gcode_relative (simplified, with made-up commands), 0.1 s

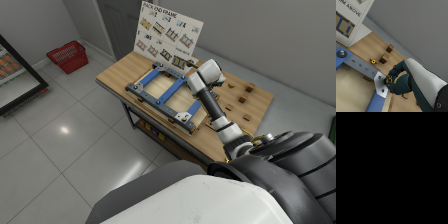R 440 -457 106, 0 0 -100, 43 -90 0, 8, tips 15 34 125, 24 57 126, 7 57 126, -10 43 56, -22 41 51. Base. Head -26 57. Camera 54 -35 709, 48 -23 -84, -44 -90 0

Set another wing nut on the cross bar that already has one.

G91 G1 X0.4 Y0.6 Z-1.5 A0.0 B0.0 C0.0 S0.0
